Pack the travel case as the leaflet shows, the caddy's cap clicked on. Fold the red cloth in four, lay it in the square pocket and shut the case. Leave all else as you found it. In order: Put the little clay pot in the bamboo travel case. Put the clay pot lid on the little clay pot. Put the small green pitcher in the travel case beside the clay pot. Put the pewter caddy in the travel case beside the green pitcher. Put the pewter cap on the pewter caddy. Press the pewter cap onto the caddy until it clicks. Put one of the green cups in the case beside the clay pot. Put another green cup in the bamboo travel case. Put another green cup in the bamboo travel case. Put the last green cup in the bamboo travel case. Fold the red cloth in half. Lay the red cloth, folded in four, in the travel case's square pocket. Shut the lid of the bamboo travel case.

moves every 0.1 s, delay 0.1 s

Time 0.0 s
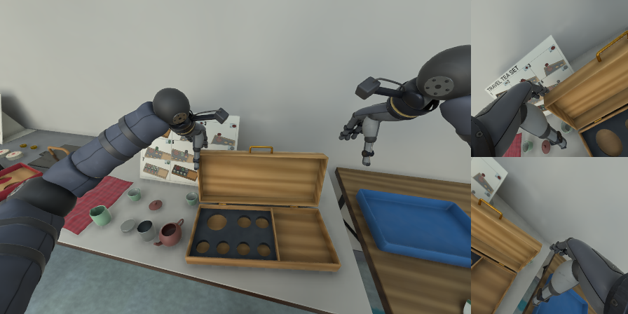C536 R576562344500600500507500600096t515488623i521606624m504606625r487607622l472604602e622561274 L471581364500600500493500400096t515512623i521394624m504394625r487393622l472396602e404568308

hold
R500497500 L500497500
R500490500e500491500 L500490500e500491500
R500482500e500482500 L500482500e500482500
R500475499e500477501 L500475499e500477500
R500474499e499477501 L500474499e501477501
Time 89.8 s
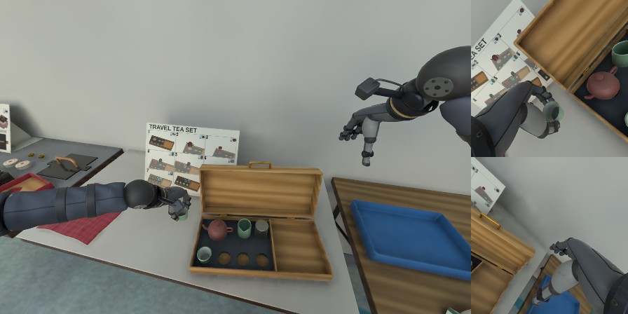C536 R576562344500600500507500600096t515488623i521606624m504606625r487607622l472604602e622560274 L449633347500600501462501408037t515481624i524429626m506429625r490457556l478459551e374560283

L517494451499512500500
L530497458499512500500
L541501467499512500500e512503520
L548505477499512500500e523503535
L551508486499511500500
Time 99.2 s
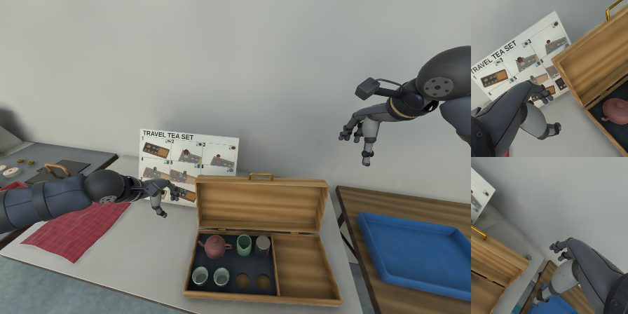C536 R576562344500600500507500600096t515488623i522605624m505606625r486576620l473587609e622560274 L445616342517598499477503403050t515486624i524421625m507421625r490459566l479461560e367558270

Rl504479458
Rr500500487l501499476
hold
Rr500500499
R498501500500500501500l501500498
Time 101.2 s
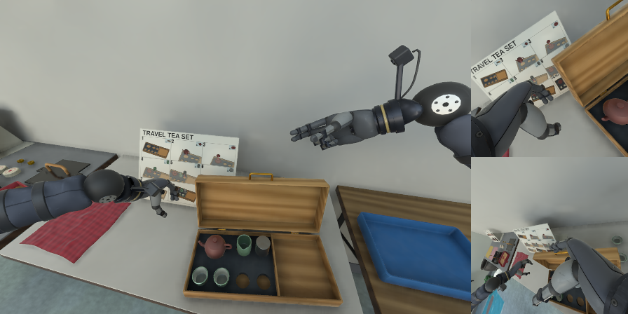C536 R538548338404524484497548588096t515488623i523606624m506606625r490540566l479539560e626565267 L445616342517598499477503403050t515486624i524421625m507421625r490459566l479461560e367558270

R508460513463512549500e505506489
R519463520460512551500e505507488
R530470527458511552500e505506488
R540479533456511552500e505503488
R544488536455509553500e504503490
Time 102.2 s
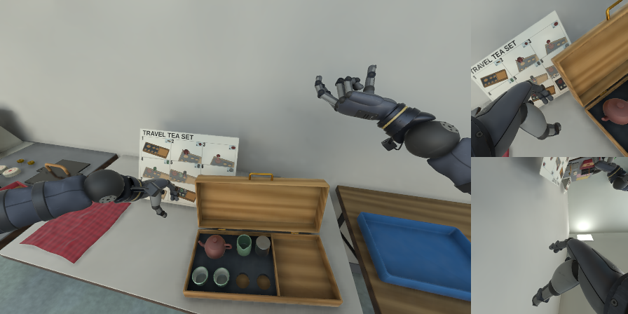C536 R570525368500444583403520514096t515488623i523606624m506606625r490540566l479539560e630569257 L445616342517598499477503403050t515486624i524421625m507421625r490459566l479461560e367558270

R537558522461509543500
R532564515462510541500e500508496
R525566508464510538500e499508498
R518565501465510535500e500507497
R513561494467510533500
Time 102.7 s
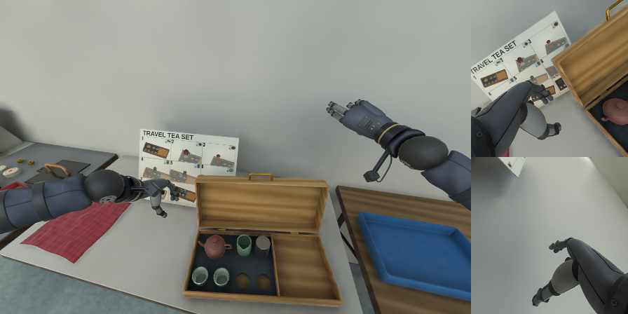C536 R589559378530526592417459538096t515488623i523606624m506606625r490540566l479539560e630572256 L445616342517598499477503403050t515486624i524421625m507421625r490459566l479461560e367558270

R514563488467512530500
R523570479466515526500
R530573471465518521500
R529567465467518518500
R523557464471516516500
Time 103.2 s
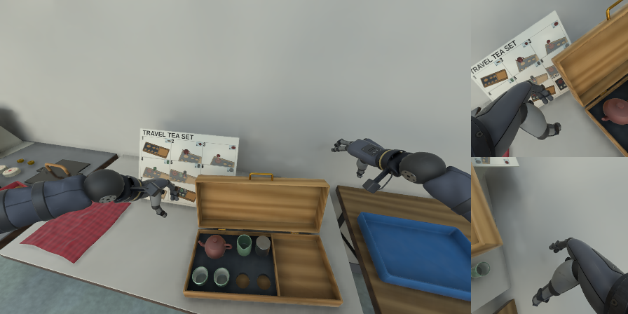C536 R599597368518585550457462582096t515488623i523606624m506606625r490540566l479539560e631573251 L445616342517598499477503403050t515486624i524421625m507421625r490459566l479461560e367558270

R517545466475514513500
R513535470480512510500
R509526475484509507500
R507518481488507505500
R504510488492505503500
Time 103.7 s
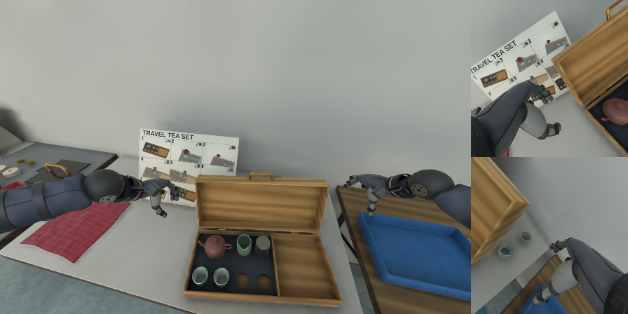C536 R607621349503600507485493599096t515488623i523606624m506606625r490540566l479539560e633572246 L445616342517598499477503403050t515486624i524421625m507421625r490459566l479461560e367558270

R502505495
R500501499
hold
hold
R498500501500499501500t500501500i501498501m500499500
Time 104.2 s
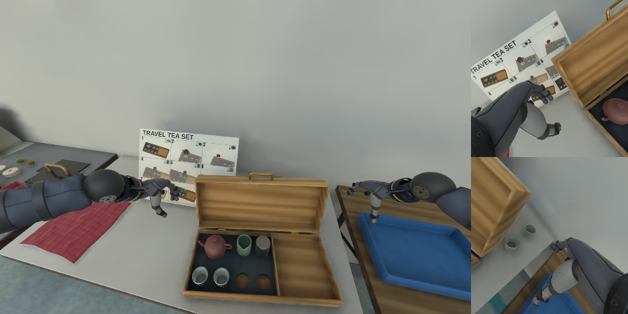C536 R608624346500600500489500599096t515488623i523606624m506606625r490540566l479539560e633572245 L445616342517598499477503403050t515486624i524421625m507421625r490459566l479461560e367558270

R491505504500498502500t500509501i501488501m500491500
R481511508500496503500t500512501i500485501m500488500
R470518513499493505500t500514501m500488500
R462523517498491507500t500510501i500490500m500488500
R459525519498490508500t500507500i500496500m500488500
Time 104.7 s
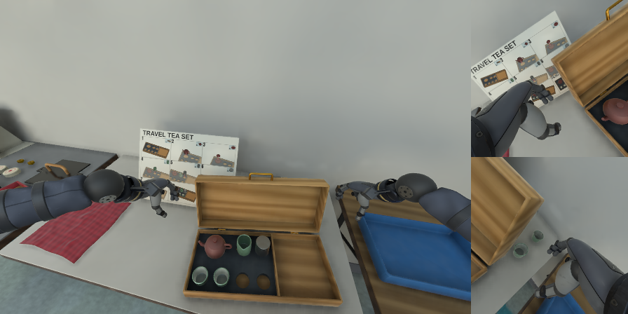C536 R598629350494600499482500598077t515501624i523591625m506594625r490540566l479539560e631576250 L445616342517598499477503403050t515486624i524421625m507421625r490459566l479461560e367558270

R460525519498491507500t500506500i500496500m500494500
R467522515499492506500t500507500i500496500m500495500
R476517510499494505500t500503500i500496500m501497500
R488510505t500499500i500501500m500499500
Rt501509499i500496499m500495499r500500499l500500499
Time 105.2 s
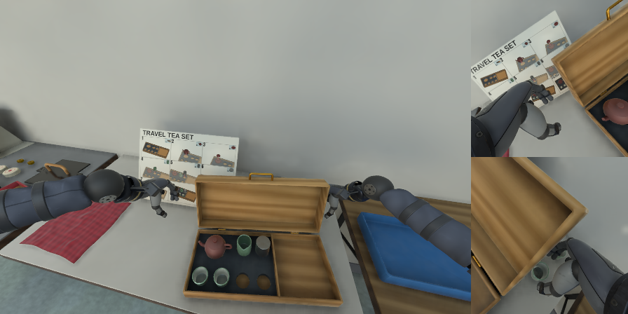C536 R581641358483598494468500595059t515510625i524583626m506583625r490540566l479539560e622587262 L445616342517598499477503403050t515486624i524421625m507421625r490459566l479461560e367558270

Rt500502500i500499500m500499500r500501500l500501500
Rt500510499i500494499m500495499r500500499l500500499
R500500500t499497500i500501500m500501500r500500501l500500501
Ri500501500
R500506500
R501515499t500498500
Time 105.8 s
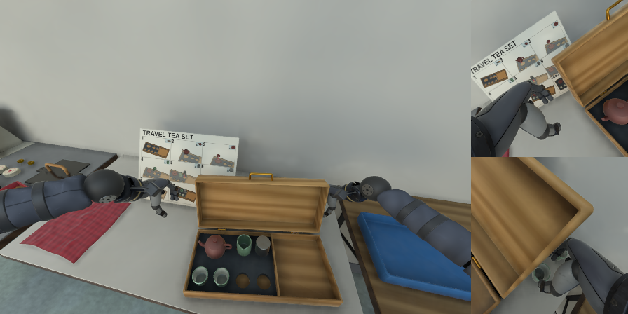C536 R581641358483598494468500595053t515513624i524582625m506581625r490540566l479539560e621588263 L445616342517598499477503403050t515486624i524421625m507421625r490459566l479461560e367558270

R501522499
R500521500
R499515500r500500499
R500507500
hold
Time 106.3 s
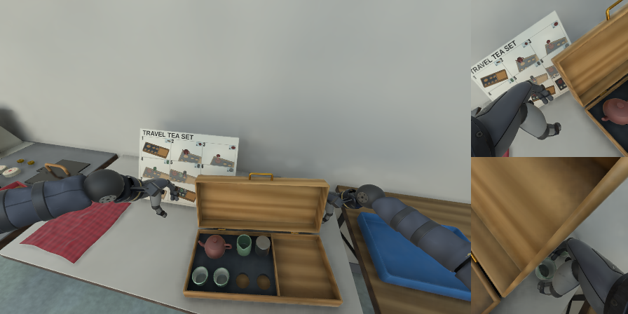C536 R581650358483598494468500595056t515511624i524582625m506582625r490540567l479539560e620591263 L445616342517598499477503403050t515486624i524421625m507421625r490459566l479461560e367558270

hold
Rt500504500i500496500m500496500
Rt500505500i500495500
Ri500495500m500496500
Rt500504500i500495500m500496500
Rt500504500i500495500m500496500
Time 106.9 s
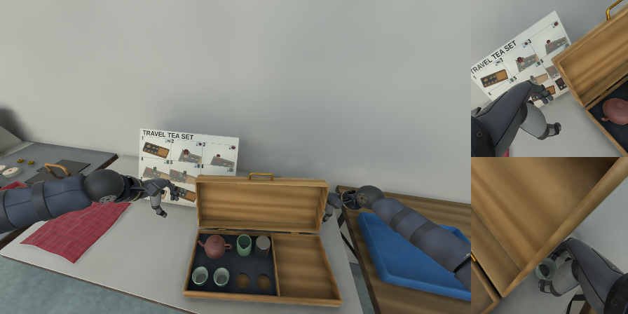C536 R581651358483598494468500595048t515515624i524578625m506578625r490540566l479539560e620592263 L445616342517598499477503403050t515486624i524421625m507421625r490459566l479461560e367558270

Rt500504500i500495500m500496500
Rt500504500i500495500m500496500
Rt500499500i500501500m500496500
Rt500501500i500499500m500501500
Rt501507499i500497500m500499500r500500499l500500499
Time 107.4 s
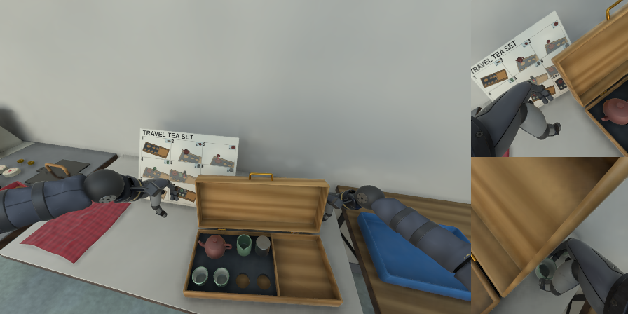C536 R581650358483598494468500595041t515518625i524573626m506573625r490540566l479539560e620592263 L445616342517598499477503403050t515486624i524421625m507421625r490459566l479461560e367558270

Rt501514498i499494499m500497499r500500497l501500497
Rt501516497i499493498m500494498
Rt501514497i499492498m500493498r500500497l501501497
Rt501514497i499491498m500492498r500500497l501500497
Ri499491499
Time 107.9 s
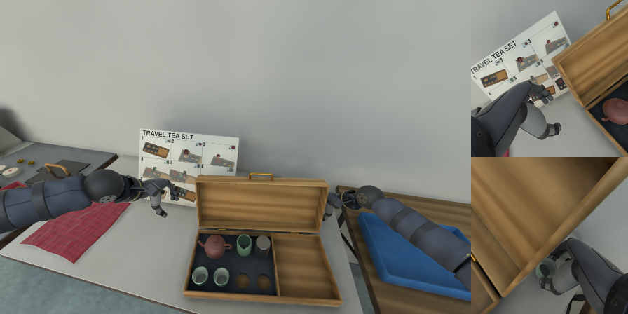C536 R581650358483598494468500595038t515520624i524573625m506573625r490540563l479539557e620592263 L445616342517598499477503403050t515486624i524421625m507421625r490459566l479461560e367558270

Rr500500497l500500498
Ri499492499r500501497l500500498
hold
Rr500501498l500501498
hold
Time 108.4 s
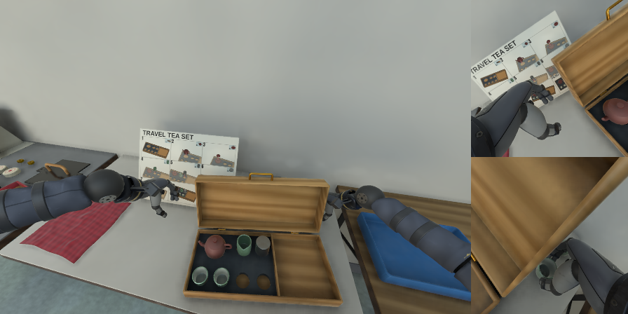C536 R581650358483598494468500595038t515520624i524572625m506573625r490541558l479540553e620592263 L445616342517598499477503403050t515486624i524421625m507421625r490459566l479461560e367558270

R500498500
R502490499500499500500r500501498l500501499
R505481496
R514476487500498500500
R521476475500496500500r499502499l500501499
R518479462500495500500
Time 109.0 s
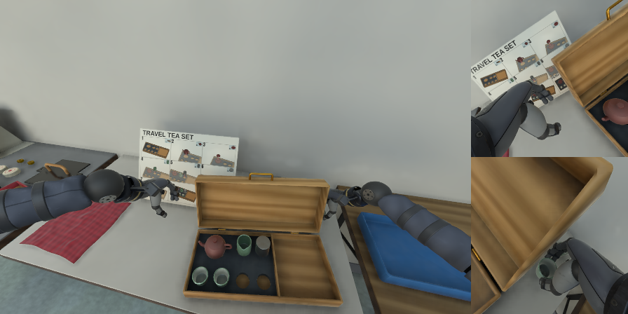C536 R583644356484598494466500594038t515520624i524572625m506573625r490542556l478541552e623588260 L445616342517598499477503403050t515486624i524421625m507421625r490459566l479461560e367558270

R509483452500495501500
R499486447500496501500
R492488447500496500500
R480489451499495500500
R469491457499495501500
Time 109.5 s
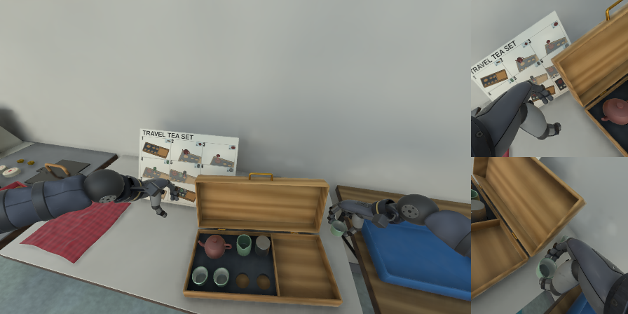C536 R586635331484599494459499591038t515520624i524572625m506573625r490543556l478542551e633575240 L445616342517598499477503403050t515486624i524421625m507421625r490459566l479461560e367558270

R459494465499495501500
R453496472499495500500
R449497479500495500500
R447498483500495501500
R445499486500495501500
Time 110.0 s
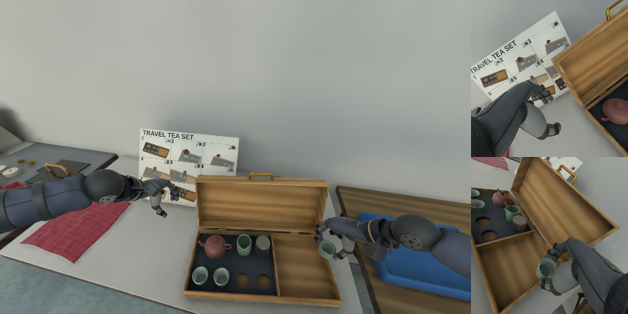C536 R565632314485599492451500587038t515520624i524572625m506573625r490543556l478542551e634572236 L445616342517598499477503403050t515486624i524421625m507421625r490459566l479461560e367558270

R445499489500495500500
R445499489500495500500e481534532
R446498489500496500500
R446498489500496500500
R445499489500495500500
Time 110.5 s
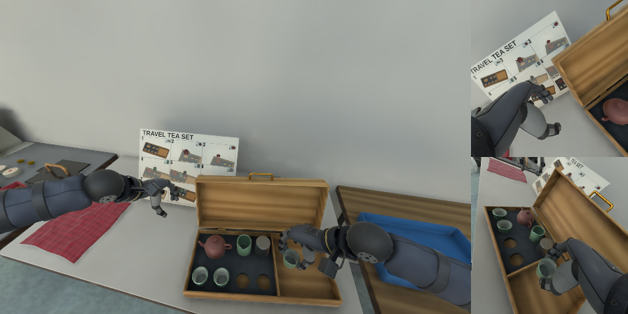C536 R536631308486598490443500582038t515520624i524572625m506573625r490543556l478542551e626589251 L445616342517598499477503403050t515486624i524421625m507421625r490459566l479461560e367558270

R445500489500495500500
R447503489500495500500
R457514491500496501500
R469525493500496501500
R484528496500497500500
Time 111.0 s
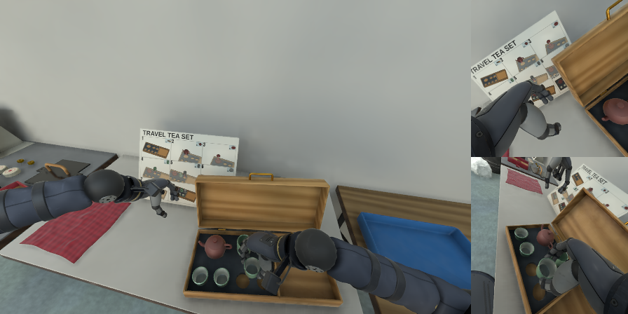C536 R508634302486598489437500577038t515520624i524572625m506573625r490543556l478542551e606607267 L445616342517598499477503403050t515486624i524421625m507421625r490459566l479461560e367558270

R495524498500498500500
R500514499
hold
R500500500
hold
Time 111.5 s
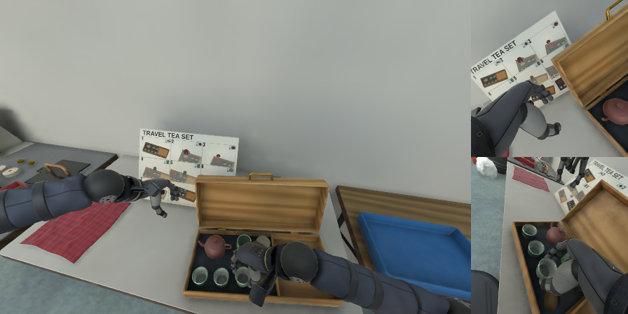C536 R504644301487598488434500575038t515520624i524572625m506573625r490543556l478542551e603611266 L445616342517598499477503403050t515486624i524421625m507421625r490459566l479461560e367558270

hold
R500501501
R500502502
R500504502
R500505501
R500506500
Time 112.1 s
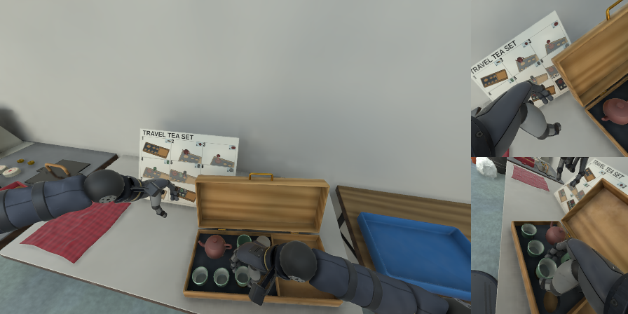C536 R504645302487598488434500575038t515520624i524572625m506573625r490543556l478542551e603612265 L445616342517598499477503403050t515486624i524421625m507421625r490459566l479461560e367558270

R500506500
R500506500
R500505500
R500505499
R500505499
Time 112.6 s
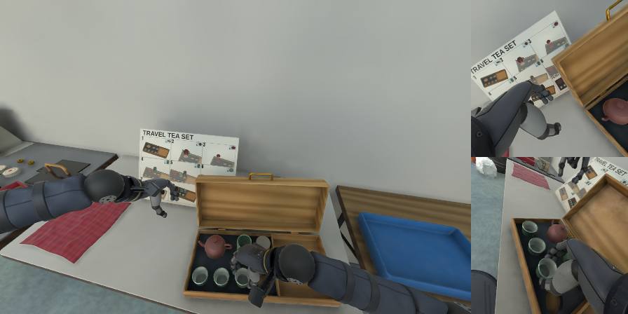C536 R504648302487598488434500575038t515520624i524572625m506573625r490543556l478542551e602612264 L445616342517598499477503403050t515486624i524421625m507421625r490459566l479461560e367558270

R501504500
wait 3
Rt501507499i500496499m500497499
Rt499500500i500500501m500499500
Rt500499500i500502500m500502500
Rt500497500i500503500m500503500
Rt500497500i500504499m500504500
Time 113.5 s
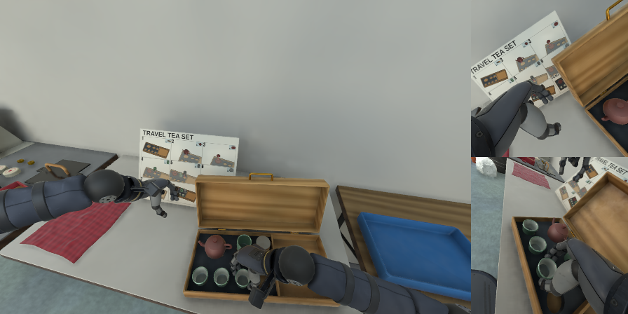C536 R504649302486598488434500575041t515518624i524574626m506574625r490543556l478542551e603613264 L445616342517598499477503403050t515486624i524421625m507421625r490459566l479461560e367558270

Rt500493500i500508500m500507500r500499502l500499501
Rt500495500m500506500r501496503l501497503
Rr500499505l500499504
Rm500502500r500499504l501499506
Rr500500507l501499505
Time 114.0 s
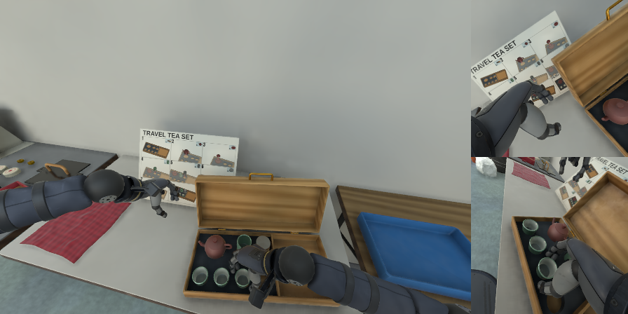C536 R504649302487598488434500575055t515512624i524582626m506582625r490541560l478540554e603613264 L445616342517598499477503403050t515486624i524421625m507421625r490459566l479461560e367558270

Rr500499505l501499504
Rr500500504
R500495500l500500501
R500487500r500500501l500500501e501494507
R503478500
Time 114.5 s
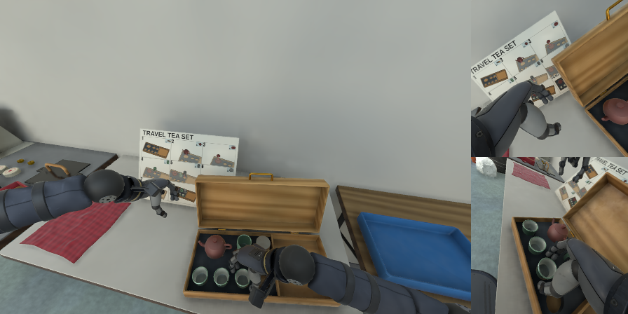C536 R504648302486598488434500575056t515512624i524582626m506582625r490540566l479539559e603613264 L445616342517598499477503403050t515486624i524421625m507421625r490459566l479461560e367558270

R509471501
R522473504501501500500
R539483506501501501500
R551492507500501501500
R556496508500501501500
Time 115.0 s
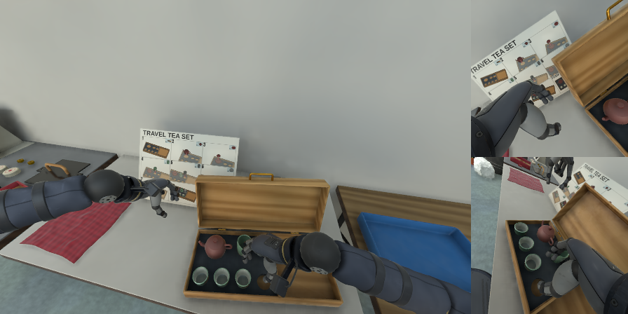C536 R516636304486598490435499576056t515512624i524582626m506582625r490540566l478539560e611604263 L445617342518598499477503403050t515486624i524421625m507421625r490459566l479461560e367558270

R555498509500501501500
R554499509500502501500
R554498509501502501500
R554498509501501501500
R555498509500501501500
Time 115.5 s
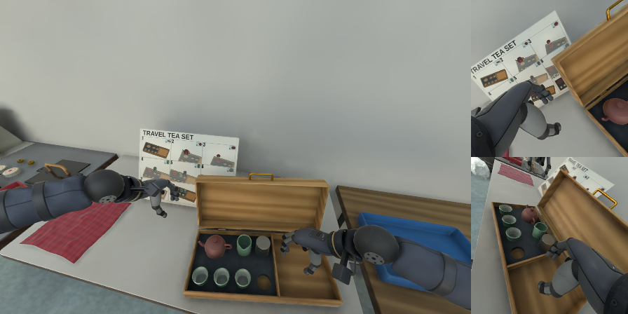C536 R545635308484598491437497578056t515512624i524582626m506582625r490540566l478539560e630584245 L445616342518598499477503403050t515486624i524421625m507421625r490459566l479461560e367558270

R554498510500502501500
R553499512501502501500
R552499516
R549500522500501501500
R545500530500501501500
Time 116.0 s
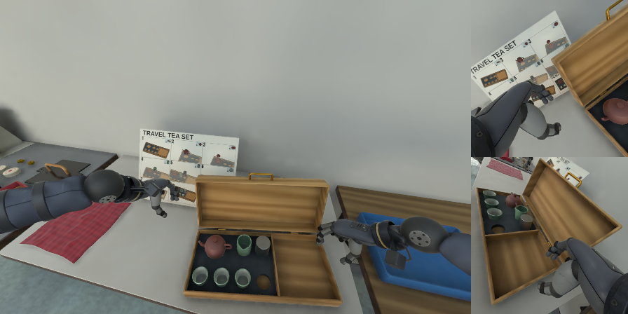C536 R574634315482598493439495579056t515512624i524582626m506582625r490540566l478539560e635569234 L445616342517598499477503403050t515486624i524421625m507421625r490459566l479461560e367558270

R539501538501501501500
R530502544501501501500
R521503549501502501500e489523533
R513503552
R507503554501502500500
